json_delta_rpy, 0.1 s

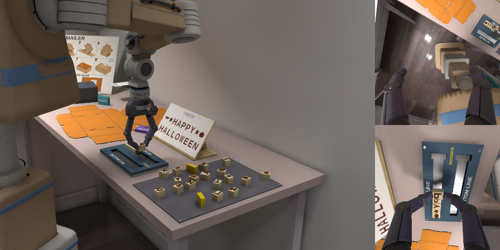R 379 -175 49, 0 0 -100, -88 48 0, 16, tips 0 -16 145, 0 17 146. L 282 204 368, 0 0 -100, 0 -100 0, 126, tips 0 75 146, 0 -74 147. Base. Camera -636 -821 515, 85 41 -32, 44 -90 1

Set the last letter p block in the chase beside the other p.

{"right": {"position": {"x": 0.6, "y": 1.2, "z": -2.7}, "grip": 0.01}}
